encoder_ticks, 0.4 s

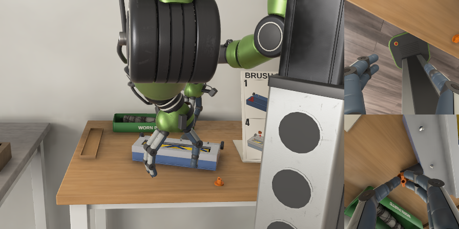R joints 7 -4 85 -36 -72 -98, 431 -319 85, -1 6 -100, -17 98 6, 7, tips 0 -10 144, 12 13 147, -12 14 147. L joints -40 -28 108 40 -71 97, 198 40 111, 0 2 -100, -39 -92 -2, 92, tips 0 55 146, 12 -54 147, -12 -54 147. Torso joints 829. Base. Camera -319 632 474, 63 -72 -29, -74 -67 3
2129,2002,3013,1633,1224,931,7,0,-10,144,12,13,147,-12,14,147,1596,1727,3278,2497,1235,3151,92,0,55,146,12,-54,147,-12,-54,147,829,0,0,2048

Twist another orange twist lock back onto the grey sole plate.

2004,1926,3083,1709,1410,635,0,0,7,135,12,-4,139,-12,-1,140,1596,1727,3277,2497,1235,3151,92,0,55,146,12,-55,147,-12,-55,147,829,0,0,2048
